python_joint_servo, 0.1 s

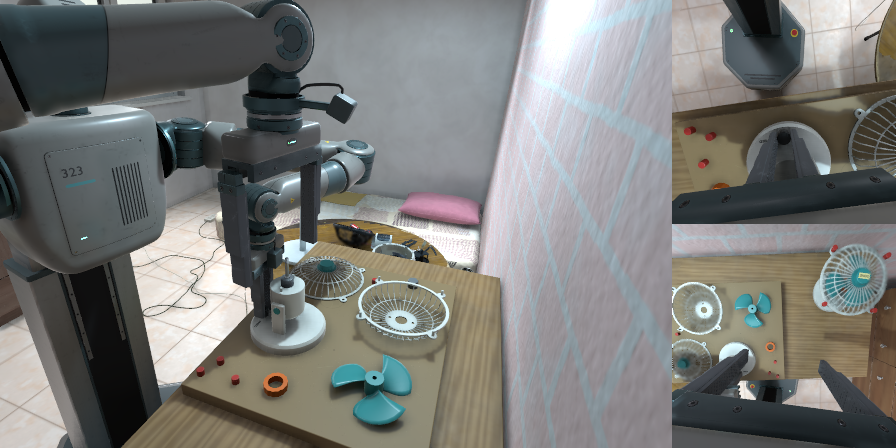R joints 116 18 -92 86 -66 97 -110, 596 -37 363, 0 0 -100, 0 -100 0, 128. L joints 84 40 -95 140 80 -88 112, 386 152 68, -1 0 -100, -18 98 0, 24. Torso joints 674. Base. Camera 889 -386 611, -46 78 -41, 85 52 3
right.servo_j([2.020, 0.308, -1.614, 1.504, -1.150, 1.690, -1.928])
right.gripper.move(0.128)
left.servo_j([1.459, 0.692, -1.666, 2.451, 1.391, -1.531, 1.950])
left.gripper.move(0.024)
torso.move(0.674)
base.move(0.000, 0.000, 0.000)

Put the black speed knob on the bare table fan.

right.servo_j([2.020, 0.307, -1.614, 1.502, -1.150, 1.691, -1.929])
left.servo_j([1.455, 0.693, -1.670, 2.449, 1.386, -1.528, 1.947])
left.gripper.move(0.000)
